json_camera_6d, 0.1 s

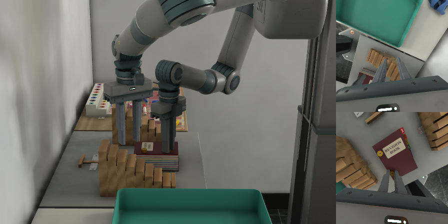R 1 117 1658, -1 94 34, 63 -26 73, 17. L -109 73 1402, -1 94 35, -84 17 -51, 34. Base. Camera 760, 1 -94 -34
{"right": {"position": [0.001, 0.117, 1.658], "rotation": [-0.780, -0.222, 0.586, 0.626, -0.261, 0.735], "gripper": 0.017}, "left": {"position": [-0.109, 0.073, 1.402], "rotation": [0.538, 0.298, -0.789, -0.843, 0.175, -0.509], "gripper": 0.034}, "base": [0.000, 0.000, 0.000]}

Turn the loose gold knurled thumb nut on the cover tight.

{"right": {"position": [0.002, 0.117, 1.658], "rotation": [-0.434, -0.313, 0.845, 0.901, -0.142, 0.410], "gripper": 0.012}, "left": {"position": [-0.109, 0.073, 1.402], "rotation": [0.538, 0.297, -0.789, -0.843, 0.175, -0.508], "gripper": 0.034}, "base": [0.000, 0.000, 0.000]}
